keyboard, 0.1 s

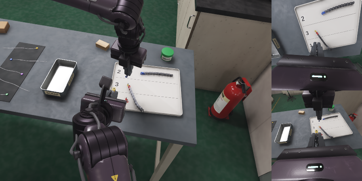R -31 511 366, 17 54 83, 98 0 -20, 9. L 18 557 508, 4 100 9, 92 0 -38, 2. Camera 688, 6 80 60, 100 -8 0

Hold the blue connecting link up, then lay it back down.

R> x9 L> a3 r10 s16 e1 x2
